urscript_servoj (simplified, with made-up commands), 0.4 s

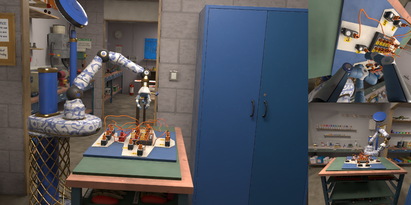R joints -63 34 -37 91 -8 66 117, 495 188 196, 16 -43 -89, 8 -89 45, 34, tips 0 29 103, 20 12 147, -20 11 147. Torso joints 574. Base. Camera 1273 -1705 555, -34 93 -15, 93 35 4
servoj([-1.1046, 0.5911, -0.6542, 1.5908, -0.1388, 1.1480, 2.0355])
rq_move(194)
set_thumb([0.000, 0.029, 0.103])
set_index([0.020, 0.012, 0.147])
set_middle([-0.020, 0.011, 0.147])
set_torso([0.574])
set_base([0.000, 0.000, 0.0000])

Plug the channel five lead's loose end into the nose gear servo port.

servoj([-1.2573, 0.4371, -0.6186, 1.7570, -0.0905, 1.1467, 2.1711])
set_base([0.000, 0.000, -0.0001])
